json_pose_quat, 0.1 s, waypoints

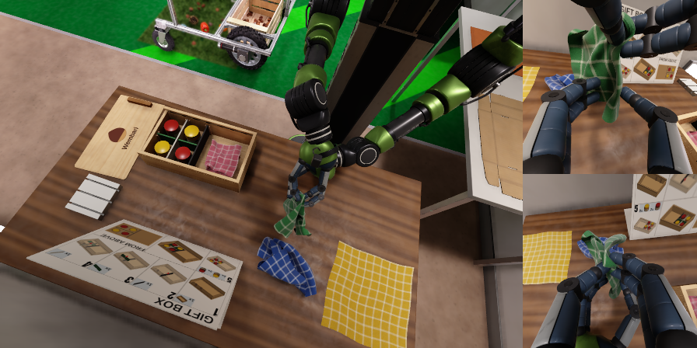R 537 -124 247, 72 0 -70, 1 -100 0, 0, tips 0 -6 146, 12 8 147, -12 6 148. L 522 -124 177, 91 -28 -29, -24 -96 16, 27, tips 0 22 146, 12 -21 146, -12 -21 147. Base. Camera 776 -191 813, -41 -8 -91, -34 94 7
{"right": {"position": [0.537, -0.124, 0.247], "rotation": [0.001, -0.921, -0.005, -0.390], "gripper": 0.000, "thumb": [0.000, -0.006, 0.146], "index": [0.012, 0.008, 0.147], "middle": [-0.012, 0.006, 0.148]}, "left": {"position": [0.522, -0.124, 0.177], "rotation": [0.138, 0.803, -0.052, 0.578], "gripper": 0.027, "thumb": [0.000, 0.022, 0.146], "index": [0.012, -0.021, 0.146], "middle": [-0.012, -0.021, 0.147]}, "base": [0.000, 0.000, 0.000]}

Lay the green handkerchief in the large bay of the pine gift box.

{"right": {"rotation": [0.002, -0.922, -0.004, -0.387], "thumb": [0.000, 0.004, 0.142], "index": [0.012, 0.000, 0.144], "middle": [-0.012, -0.004, 0.143]}, "left": {"position": [0.530, -0.128, 0.174], "rotation": [0.140, 0.805, -0.051, 0.574], "gripper": 0.026, "thumb": [0.000, 0.022, 0.145]}}
